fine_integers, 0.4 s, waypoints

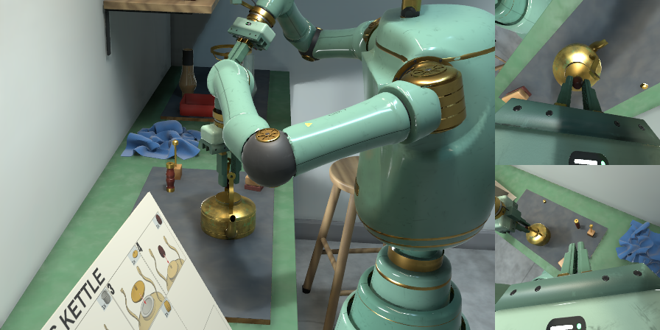R 461 -191 294, 49 45 -75, 67 -74 -1, 4. L 438 101 128, -1 0 -100, 81 59 -1, 19. Base. Camera 360 1313 681, 3 -92 -39, -100 -5 4
46086,-19107,29363,-25303,-9751,-9631,396,43838,10116,12758,-14271,-27947,92,1932,0,0,0

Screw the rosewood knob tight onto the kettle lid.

46091,-19105,29364,-25303,-9751,-9632,698,43838,10111,11744,-14355,-27924,87,4,33,-47,7
